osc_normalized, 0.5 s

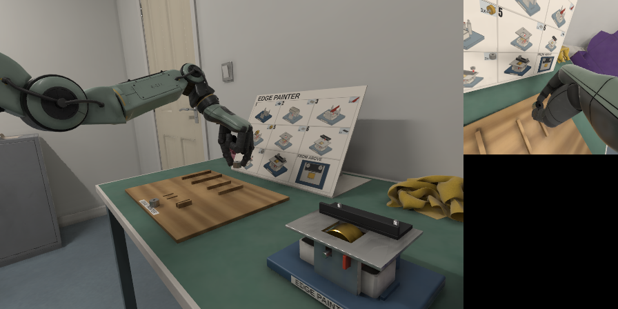R 822 -54 84, -3 1 -100, 42 -91 -3, 7, tips 20 38 148, 21 75 150, 8 54 76, -13 50 68. Camera 310 -566 251, 68 70 -20, 71 -70 -7

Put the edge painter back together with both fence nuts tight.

[-0.253, -0.642, 0.190, 0.000, 0.069, -0.317, 1.00, 0.000, 0.000, 0.000, 0.000, 0.000, 0.000, 0.000, 0.000, 0.000, -0.006, 0.005, -0.004]
